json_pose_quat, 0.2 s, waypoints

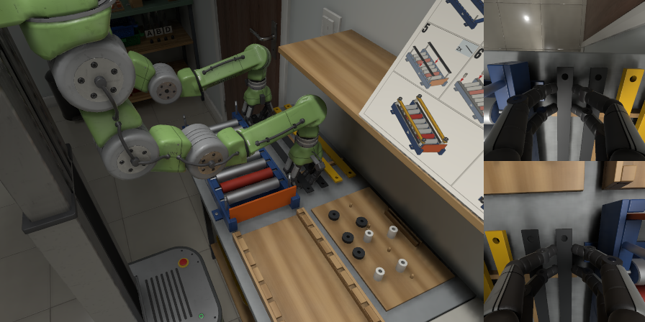R 543 -130 23, 0 0 -100, -100 0 0, 19, tips 18 -17 146, 18 18 146, -18 18 146, -18 -17 146. L 544 197 22, 0 0 -100, 100 -1 0, 19, tips 18 18 146, 18 -17 146, -18 -17 147, -18 18 147. Base. Camera 118 -758 799, 25 69 -68, 92 -39 -5
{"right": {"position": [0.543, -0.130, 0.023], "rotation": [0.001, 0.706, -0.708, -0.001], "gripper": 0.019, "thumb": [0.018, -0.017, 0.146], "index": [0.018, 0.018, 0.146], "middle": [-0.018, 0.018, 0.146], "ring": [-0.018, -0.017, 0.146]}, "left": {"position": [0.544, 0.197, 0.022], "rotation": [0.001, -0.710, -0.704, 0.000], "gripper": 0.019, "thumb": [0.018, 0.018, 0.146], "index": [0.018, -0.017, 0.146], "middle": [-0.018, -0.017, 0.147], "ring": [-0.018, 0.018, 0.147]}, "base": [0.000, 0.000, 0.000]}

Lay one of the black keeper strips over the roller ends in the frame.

{"right": {"position": [0.542, -0.130, 0.025], "rotation": [-0.001, 0.705, -0.709, 0.001], "gripper": 0.004, "thumb": [0.018, -0.009, 0.143], "index": [0.018, 0.005, 0.142], "middle": [-0.018, 0.005, 0.142], "ring": [-0.018, -0.004, 0.141]}, "left": {"position": [0.543, 0.197, 0.025], "rotation": [0.003, -0.707, -0.708, 0.001], "gripper": 0.005, "thumb": [0.018, 0.009, 0.143], "index": [0.018, -0.004, 0.141], "middle": [-0.018, -0.004, 0.142], "ring": [-0.018, 0.004, 0.142]}, "base": [0.000, 0.000, -0.001]}
